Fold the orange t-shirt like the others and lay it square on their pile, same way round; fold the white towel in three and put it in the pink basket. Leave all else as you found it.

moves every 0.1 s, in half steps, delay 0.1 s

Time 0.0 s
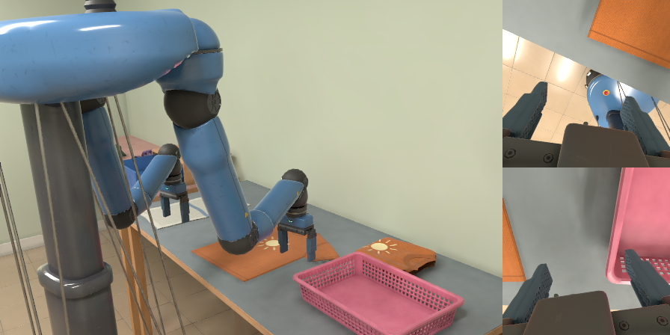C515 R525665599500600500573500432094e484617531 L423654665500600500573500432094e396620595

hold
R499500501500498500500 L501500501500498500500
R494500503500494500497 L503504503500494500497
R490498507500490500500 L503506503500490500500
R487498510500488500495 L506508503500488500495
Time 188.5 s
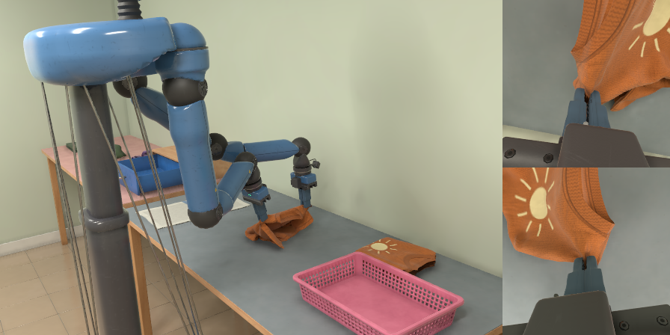C515 R501661673521596520566502425003e458622589 L542662703506600503440501580006e460595683

R504476493513498501500 L500474496502498492500
R504472493515498502500 L503470495502498492500
R505466491516498500500 L506466494502500492500
R509462489518496501500 L506462494502500489500
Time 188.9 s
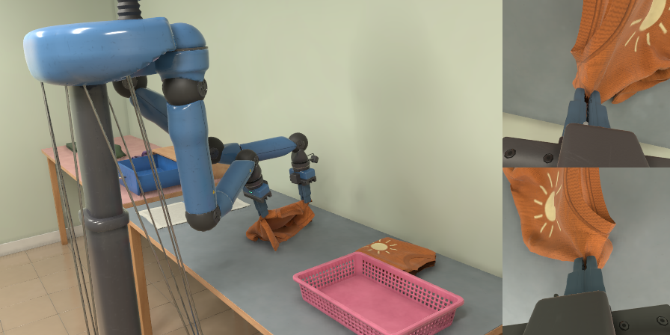C515 R501655672520593530567510426003e457622584 L542656702512599505440503580006e457598682

R510458487521496501500 L507456492503498488500
R511454486522496502500 L507452488504498486500
R512450484522496502500 L510450487504498486500
R515450483524498503500 L510450487502498485500
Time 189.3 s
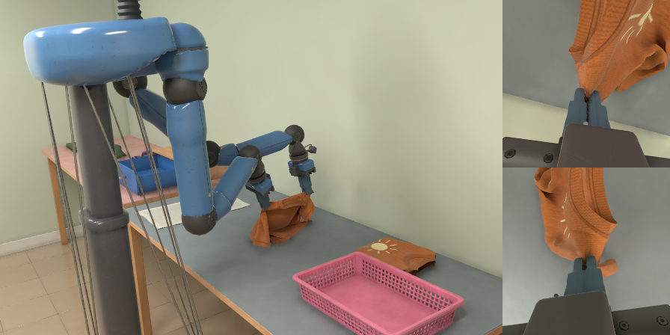C515 R504646669517588545569522431003e454623578 L544646700522597508439507579006e454601680

R515452483524498503500 L511450486502500485500
R515450483522496502500 L511450486504500486500
R514450480522496502500 L513450487504498486500
R516450481522496502500 L514450485501498487500
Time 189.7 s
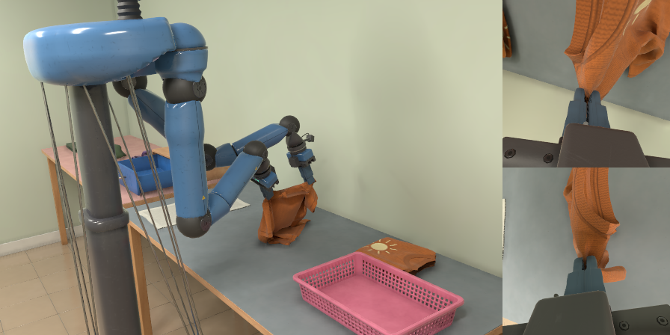C515 R507635665515579560570534437003e451622575 L546635697532594510440512579006e452603678

R517450480520496502500 L513448482501498487500
R518448478518498501500 L513448482501498487500
R519448476517498503500 L516448481498500487500
R519450476515498502500 L517448480498500487500
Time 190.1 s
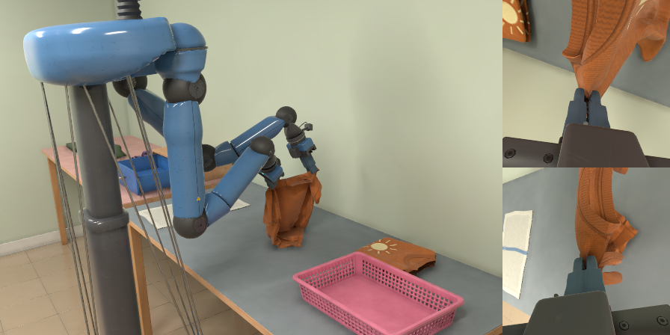C515 R511624660512569571570544444003e450622575 L549624693541590511440518578006e453602677

R520448475515498502500 L518448478498498487500
R521448473517498503500 L520446475499498486500
R523446469517496503500 L521444473499500486500
R524446468515496502500 L519446472498500487500
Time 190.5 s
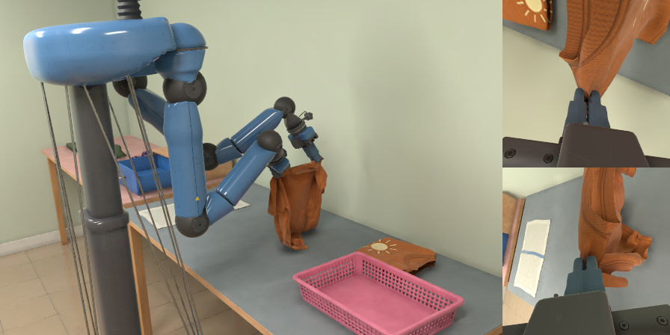C515 R515614655510562578570551450003e452623577 L553613689549587511441524577006e455601675

R524446468515498502500 L520446470497498486500
R525446466515498502500 L522446471498498487500
R528446465517496503500 L523446469499500486500
R528446465517496503500 L524446468499500486500
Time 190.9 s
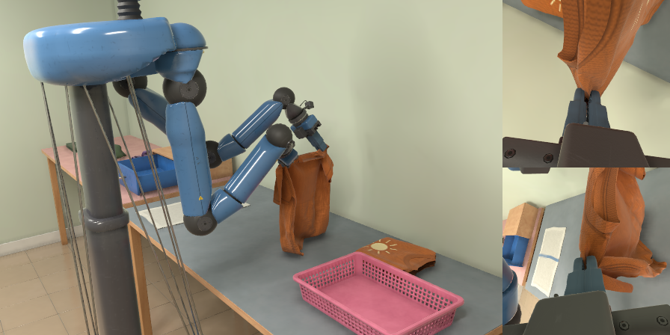C515 R520602648508552585571557458003e458622579 L557602682557582510443530577006e458599673

R525450466515498502500 L523450469498498487500
R524454468513498501500 L520454470497498489500
R519458472511498502500 L518458474499500490500
R517462475511498502500 L516464477501500491500
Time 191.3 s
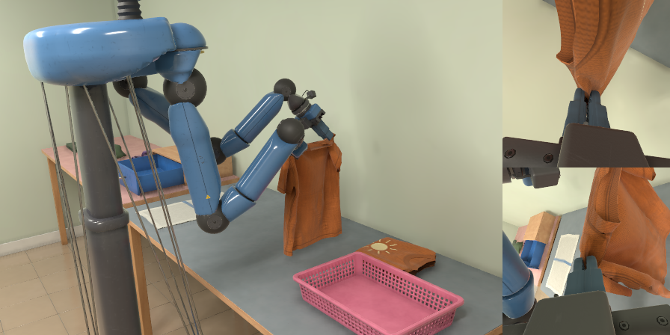C515 R527590639505542591570563467003e469621579 L563589675565575509446537576006e462594669

R515470479511498502500 L514470480500500493500
R514474480509498501500 L512474484500500493500
R511480486506500501500 L510480487499500495500
R508484491504500500500 L505484491
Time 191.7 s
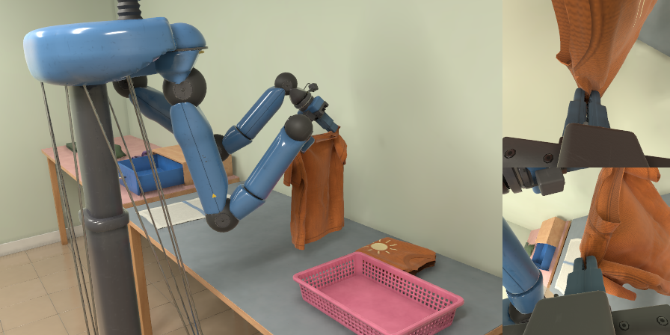C515 R530584635503536593570566472003e473621579 L566584671569572509448540576006e464593667

R503490495 L502490497499500497500
hold
L500500500
hold
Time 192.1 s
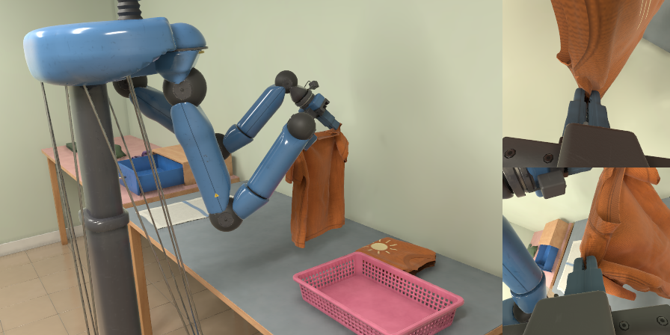C515 R531582634503534594570566473003e475620578 L567582670570571509449541575006e465592667

hold
hold
hold
hold
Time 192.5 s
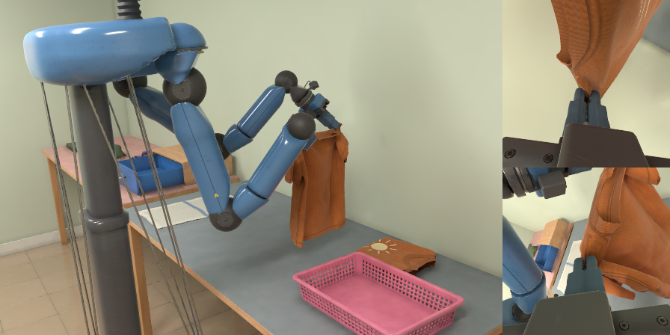C515 R531582634503534594570566473003e475620578 L567582670570571509449541576006e465592667

hold
hold
hold
hold
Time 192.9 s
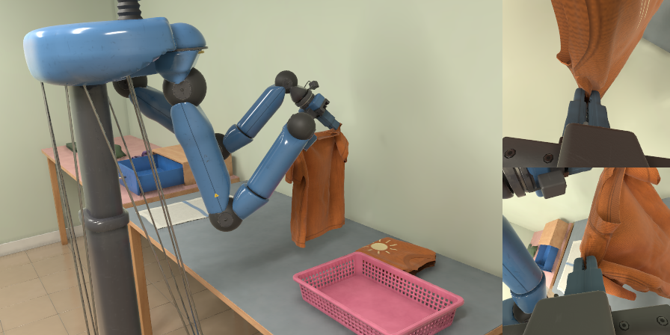C515 R531582634503534594570566473003e475620578 L567582670570571509449541576006e465592667

hold
hold
hold
hold
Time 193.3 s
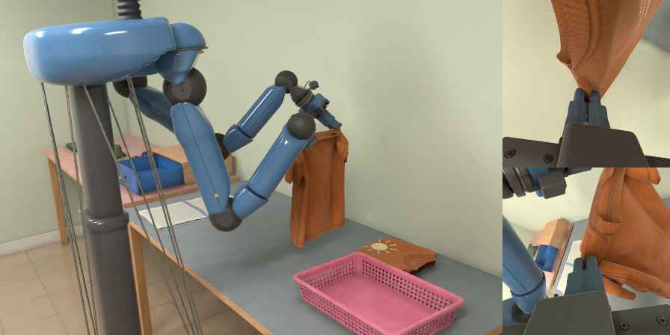C515 R531582634503534594570566473003e475620578 L567582670570571509449541576006e465592667

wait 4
R496504502 L495504504
R491510507497500501500 L491510507499500502500
R489514510 L489514510500500504500
R486518512496500500500 L488518512
R485522514495500501500 L486524515500500504500
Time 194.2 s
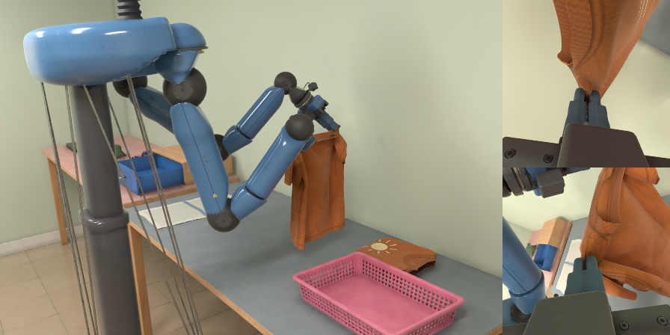C515 R530585636503536593570566472003e471621579 L565584671569572509448540575006e463593668

R482524515493500500500 L483526518499500506500
R480528518493498500500 L480528518497500505500
R478534522493500500500 L478534522497500505500
R474538524490500501500 L476538525498500508500
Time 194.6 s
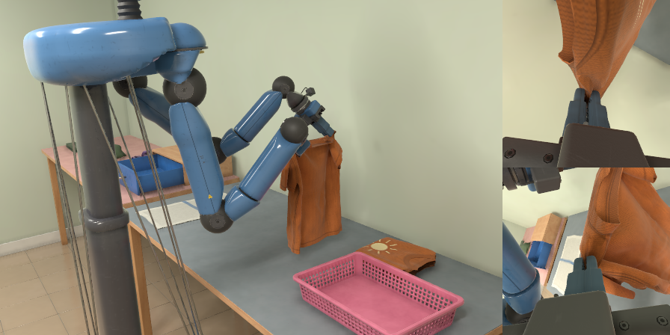C515 R526591639503541591570565469003e465622579 L561590675566575507447539575006e460597670

R471540525488500500500 L473540526499500509500
R469542528488500500500 L471544529499500509500
R467546532488500500500 L469546533497500510500
R467548532488500500500 L466550533496500511500
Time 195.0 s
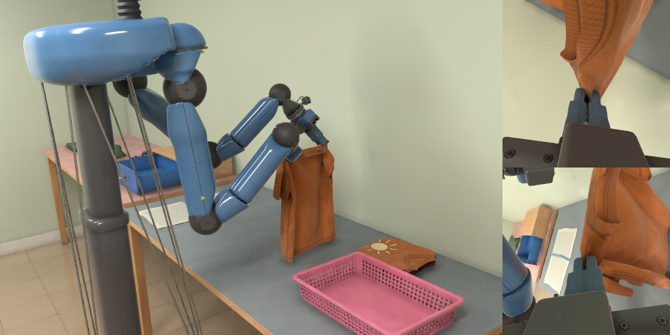C515 R519600646503549587569562463003e457623579 L555600681561579506444537574006e455601674

R464550532487500502500 L466552533498500511500
R463552534487500502500 L466552533498500511500
R463550534486500501500 L465552535497500512500
R464550532487500502500 L465550535496500511500
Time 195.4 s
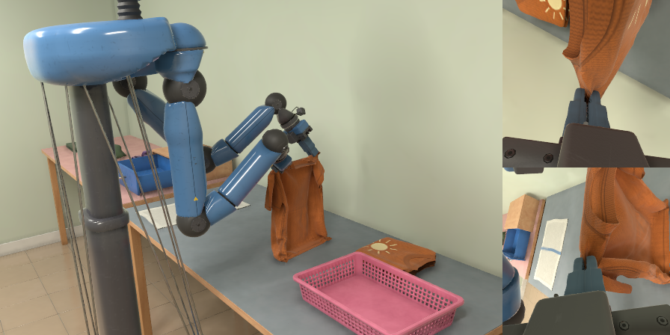C515 R513610652503556583569559458003e451623577 L549610688555584505442534574006e450605676

R466550533490500501500 L465550535497500510500
R466550533492498502500 L465550535497498510500
R463548534492498502500 L465550535495496509500
R463548534493498503500 L465550535495496509500
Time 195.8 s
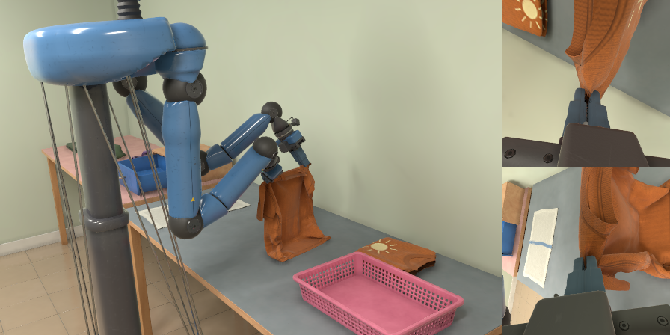C515 R504623661501563577569556453003e446622572 L540622696547588502438531572006e443609680

R466548533493498503500 L465548535495496509500
R466548533492500505500 L465548535495496509500
R465548535492500505500 L465548535495496509500
R463548534493498503500 L463548534495496509500
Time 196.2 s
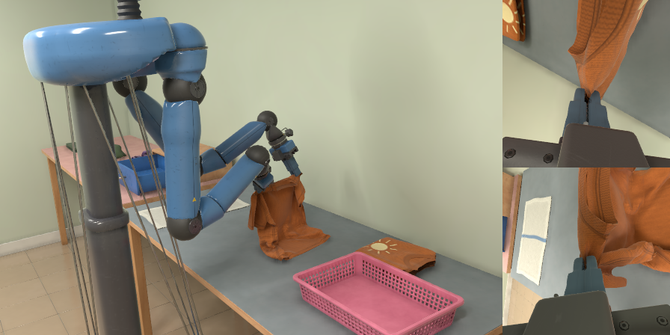C515 R497632667499567574568555451003e446622570 L533632703542591500435530569006e439611682

R463548534493498503500 L465548535495496509500
R465548535493498503500 L465550535495496509500
R465548535493498503500 L465548535495496509500
R465548535493498503500 L464548537495496509500
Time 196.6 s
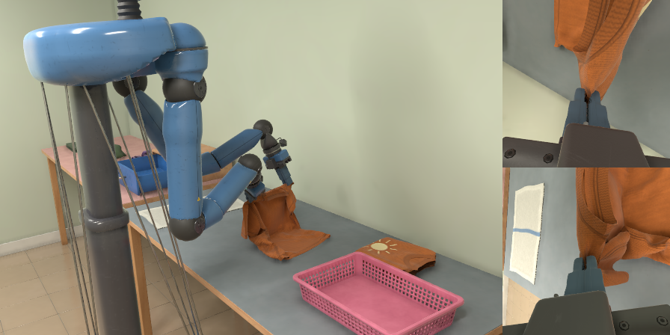C515 R488645676496571570567554449003e449622570 L524644712535593497431529566006e433614685

R465546535493498503500 L464548537495496509500
R463548534493500503500 L465550535497496510500
R463550534493500503500 L465550535498494508500
R465550535495498504500 L464550537500494507500
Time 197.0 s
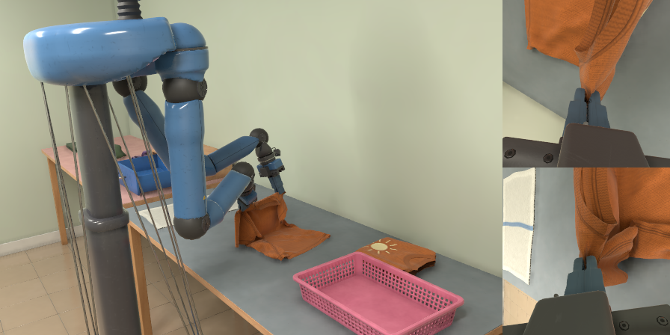C515 R481655684494575566566552447003e452622573 L517655720529595494427526563006e429614687

R465550535495498504500 L462550536500494507500
R463550534496500502500 L463552534500494507500
R463550534495500501500 L464550537500494507500
R463548534495498501500 L464546537500494507500
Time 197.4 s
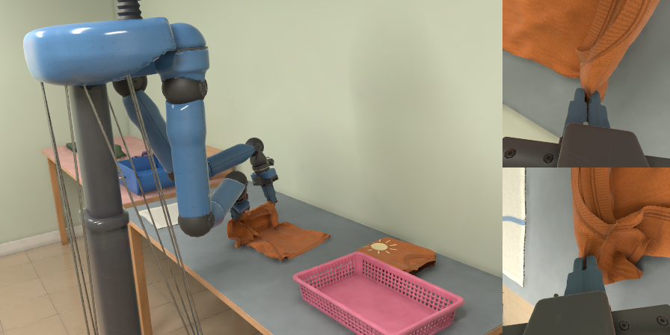C515 R474665691492576564566552446003e454623577 L510665726525597495423523560006e427615688

R466544533496498502500 L465542535501496505500
R466536533496500502500 L466538533501496505500
R468530530 L470534531
R470528526497500501500 L471528529501498503500
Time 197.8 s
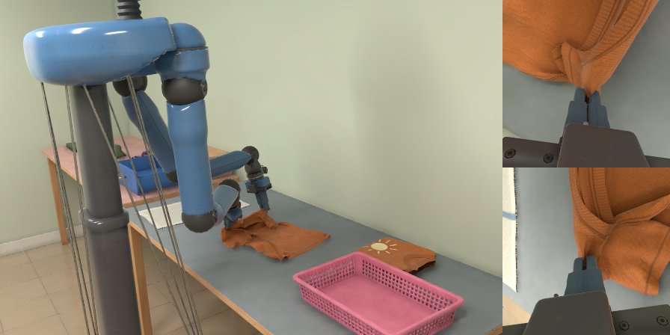C515 R465676700491579561565551444003e455622586 L501676735520598496420519557006e425615690

R472524527497500501500 L472524527501498503500
R476520525 L476522525501498503500
R478516522497500501500 L478518522501498503500
R480514518 L480514521
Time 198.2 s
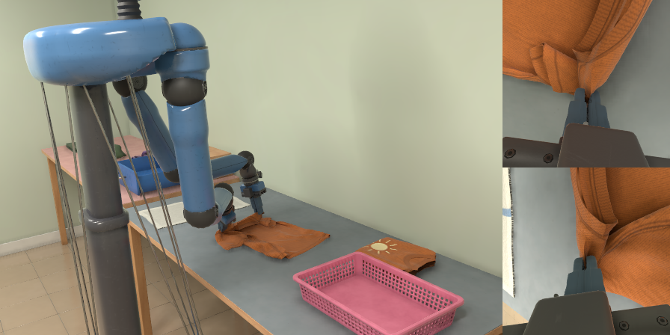C515 R459681705491580560565550443003e456621593 L495682741519598496419517556006e423615692

R484512516498500499500 L483512518501500503500
R486508512498500499500 L486510512
R489504510 L489506510
R495504504 L494504506
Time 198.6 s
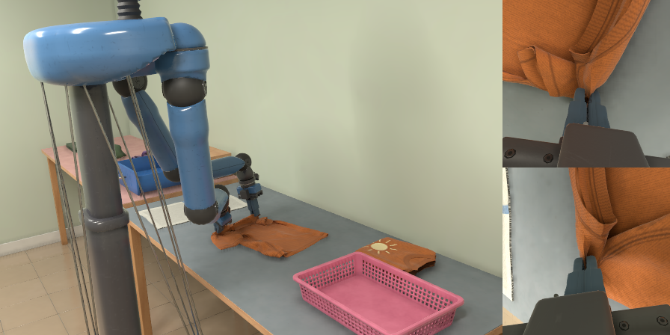C515 R456684709491580559565549443003e455621596 L492684744517598497419516556006e423615693

hold
hold
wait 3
R501500498
hold
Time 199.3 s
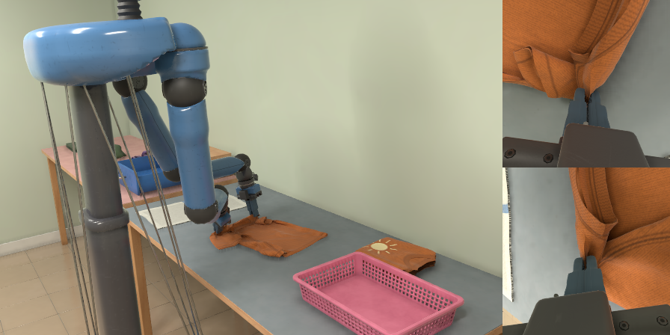C515 R456684709491580559565549443003e455621597 L491685745517598497419516556006e423615693

hold
hold
L501500498
R502500497 L503500495 B500502500
R505500491 L505500491 B500504500
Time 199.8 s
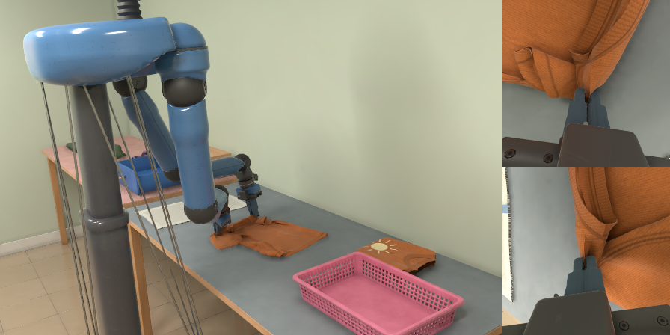C515 R456684709491580559565549443003e455621596 L492685744517598497419516556006e423615693

R507500488 L506500490 B500506500
R510500487498500499500 L508500486 B500508501
R512500484 L510500483 B500510501
R511500481 L514500480 B500512501
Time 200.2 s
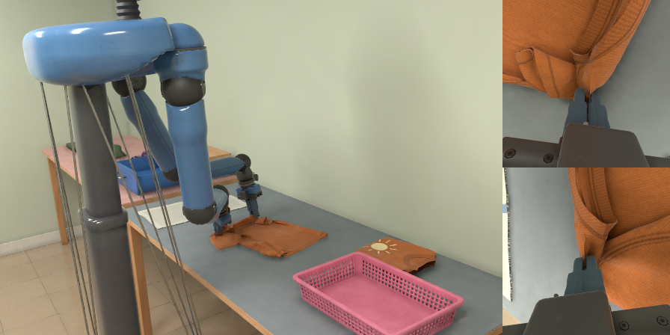C515 R456684709491581558566549443003e454621597 L492685744517598497418516556006e421615695

R513500478 L515500479 B500513500
R515500474 L514498476 B500514501
R517498475 L517498473 B500514501
R517500473 L519500472 B500515501
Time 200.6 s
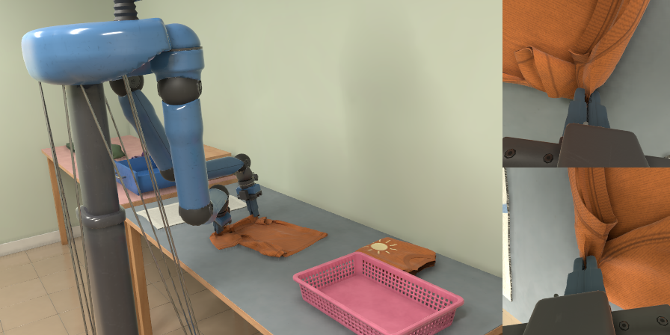C515 R456684709491581558566549443003e450622597 L492684744517598497418516555006e419616698

R518500474 L519500472 B500516501
R518500474500502500500 L518500471 B500516501
R517500475 L517500473 B500515501
R517500473 L517500475 B500515501
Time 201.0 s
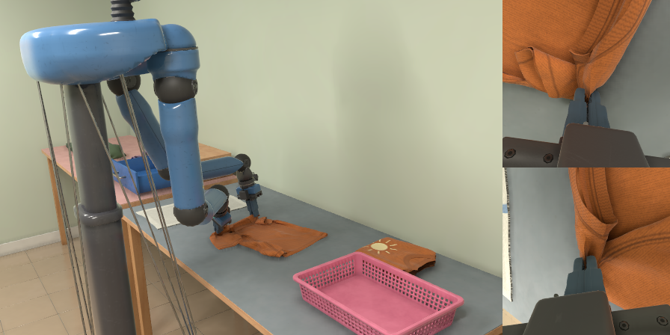C515 R456684709491581558566549442003e446622597 L492685744517598497418516555006e416616702

R516500474 L517500475 B500514501
R515500476 L515498476 B500513500
R514500478 L513498480 B500512500
R513500482 L511500481 B500511501
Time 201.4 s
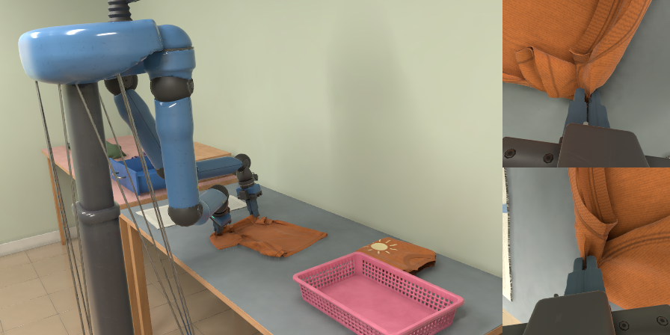C515 R456684709491581558566549443003e442623598 L492684744517598497418516555006e414616706

R509500485 L511500486 B500509501
R507500488 L509500489500502500500 B500506500
R505500491 L506500490 B500504500
R503498495 B500503500
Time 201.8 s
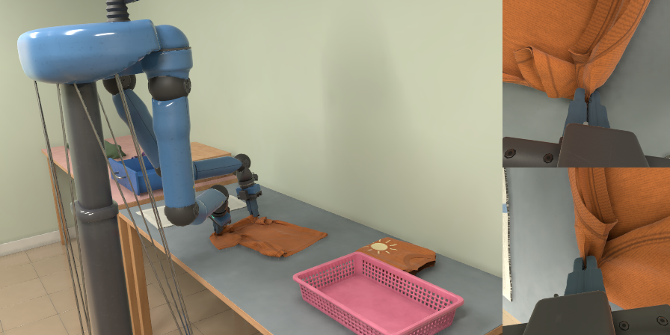C515 R456684709491581558566549443003e440623599 L492685745517598497419516556006e413616708

R502498497
L500498500
hold
hold
R498504503498500499500 L498506503503500502500
